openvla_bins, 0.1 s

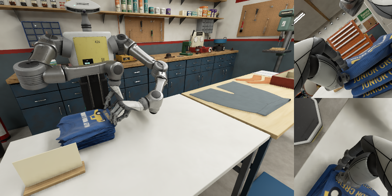R -227 60 780, -60 80 -2, 64 49 59, 1, tips 17 42 135, 26 58 135, 6 61 137, -12 54 132. L -155 111 660, -60 80 -2, 64 49 59, 1, tips 18 -46 133, 25 -63 136, 6 -62 136, -11 -54 131. Base. Camera 450, -3 -91 -41

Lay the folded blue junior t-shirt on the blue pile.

130 128 129 128 128 128 0 128 128 128 128 128 128 128 128 128 128 128 128 130 128 129 128 128 128 0 128 128 128 128 128 128 128 128 128 128 128 128 128 128 128
